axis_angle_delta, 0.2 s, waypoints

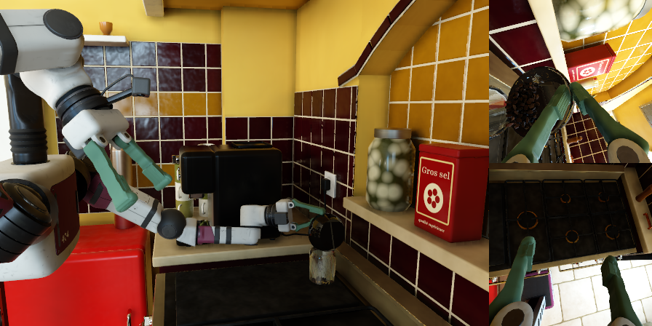R 295 -298 1297, 57 -22 -79, -36 -93 0, 100. L 731 98 1110, 81 -57 13, -9 10 99, 1. Camera 334 -797 1409, 20 97 -16, 98 -20 0

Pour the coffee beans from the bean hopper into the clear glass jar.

right position: 0.0 0.0 0.0
left position: -0.1 0.1 0.0; rotation: -0.88 -0.23 0.41 1.2; gripper: 0.0
